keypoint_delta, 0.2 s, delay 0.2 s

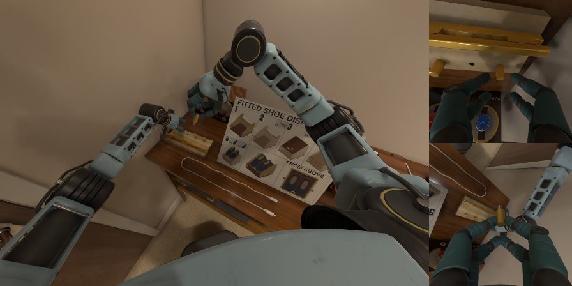R -54 293 346, -56 83 5, -82 -54 -19, 6, tips 19 -10 129, 19 12 130, -19 5 128, -19 -5 128. L -183 535 521, 20 82 54, -94 0 34, 32, tips 19 24 131, 19 -24 131, -19 -24 131, -19 24 131. Base. Camera 591, 0 80 60, 100 0 0

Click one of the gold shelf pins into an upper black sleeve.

R500500500495497498505503501t500529481i500455459m500463466r500537466 L501506501507499498493500503t500494500i500506500m500506500r500494500
